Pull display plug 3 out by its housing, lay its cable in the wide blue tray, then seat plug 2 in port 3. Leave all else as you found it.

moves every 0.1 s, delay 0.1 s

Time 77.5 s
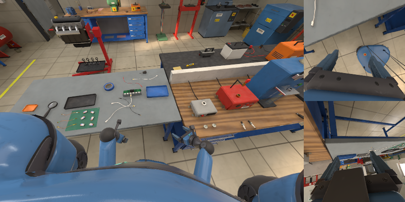C555 R552691313456565562416495445094e546650203 L446688300497597523592511463094e457646208

hold
B502500502
B506501509
B512503517
B519504525
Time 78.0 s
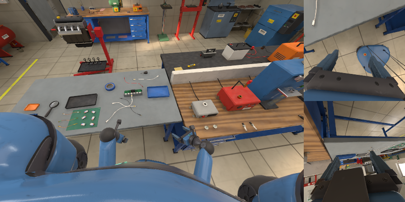C555 R552690313456565562416496445094e545650204 L446688300497597523592511463094e456646209

B525505533
B529506541
B533508546
B537508551
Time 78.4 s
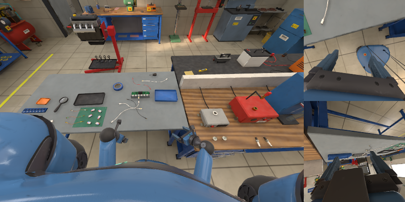C555 R552691313456565562416495445094e545650203 L446688300497597523592511463094e456646208

B539509555
B541510558
B542510560
B542510559
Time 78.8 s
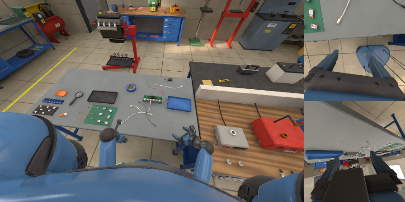C555 R552691313456565562416495445094e545650200 L446688300497597523592511463094e456646207

B542510558
B540509556
B537508552
B533508547
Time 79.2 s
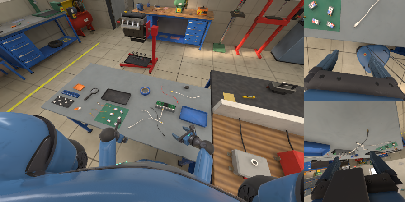C555 R552691313456565562416495445094e545650200 L446688299497597523592511463094e456646206

B530507541
B525505534
B519504527
B513503519
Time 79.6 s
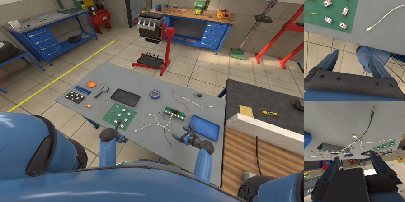C555 R552691312456566561416495445094e546650201 L446688299498597523592511463094e457646207

B507501511
hold
hold
hold
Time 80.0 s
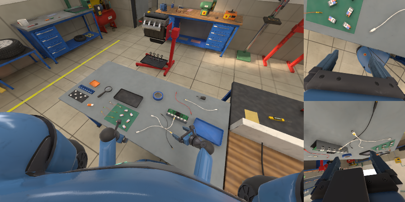C555 R552691313456565562416495445094e546650204 L446688300498597523592511463094e457646208

hold
hold
R499500503501498497500
R499499503502495493460
